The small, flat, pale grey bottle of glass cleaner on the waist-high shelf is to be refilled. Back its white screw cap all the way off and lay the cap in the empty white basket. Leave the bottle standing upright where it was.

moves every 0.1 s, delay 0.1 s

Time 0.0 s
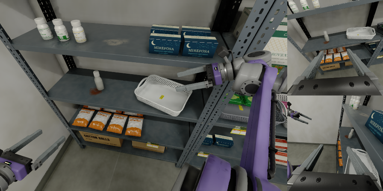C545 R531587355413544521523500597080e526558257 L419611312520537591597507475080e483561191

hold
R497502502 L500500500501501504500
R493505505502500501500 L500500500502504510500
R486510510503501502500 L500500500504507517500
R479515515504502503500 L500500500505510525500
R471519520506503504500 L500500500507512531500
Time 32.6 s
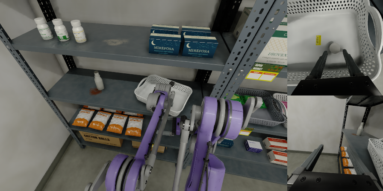C545 R509661355403513519519500598080e547574303 L538672402525587542586500449052e486609279

L482470510508498497500
L473467512511498496500
L466467511513497495500
L461470508513496495500
L458474503513496496500
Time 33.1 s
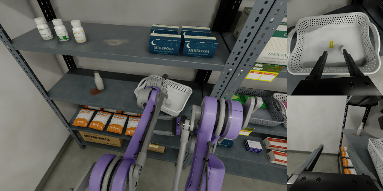C545 R510661355403513519519500598080e547575303 L525656408528577558588503453052e476593272

L457478497512496497500
L459483491509496498500
L463489489506496499500
L472493490503496500500
L481496493
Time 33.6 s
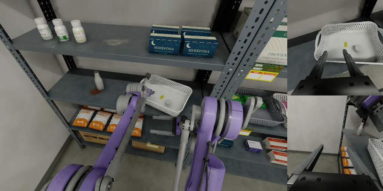C545 R510661355403513519519500598080e547575304 L504646405526565572592507461052e467579261

L490498496500499500500
L495500498
hold
hold
hold
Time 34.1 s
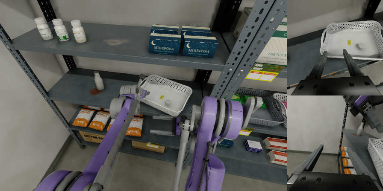C545 R509661355403513519519500598080e547575303 L500645403525564572592507462052e466578259

hold
hold
hold
hold
hold
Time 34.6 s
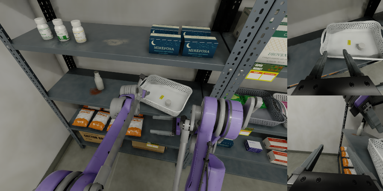C545 R509661355403513519519500598080e547575303 L500645403525564572592507462052e466578259

hold
hold
hold
hold
hold
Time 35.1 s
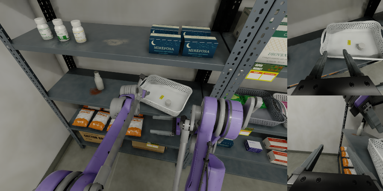C545 R509661355403513519519500598080e547575303 L500645403525564572592507462052e466578259

done
